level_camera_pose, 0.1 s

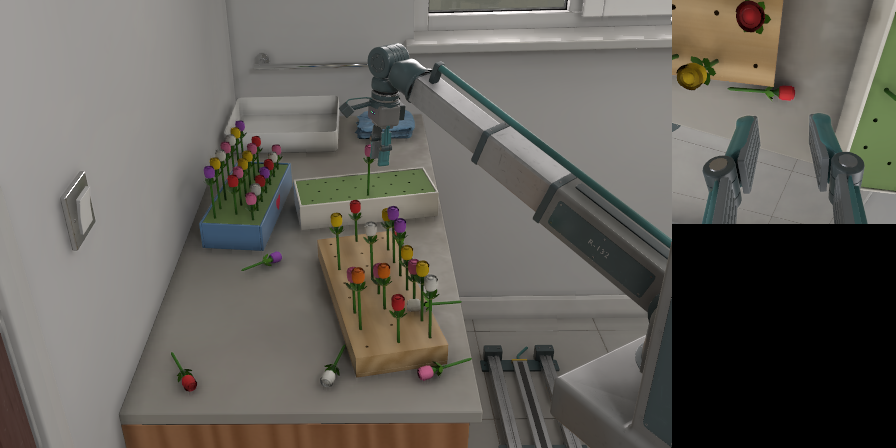R 79 734 1612, -9 100 -2, -34 -1 94, 34. Base. Camera 983, -2 49 87, 100 3 0
R520684653491600498466499594034 B500500500

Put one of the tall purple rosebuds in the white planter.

R523684637491600497466499594034
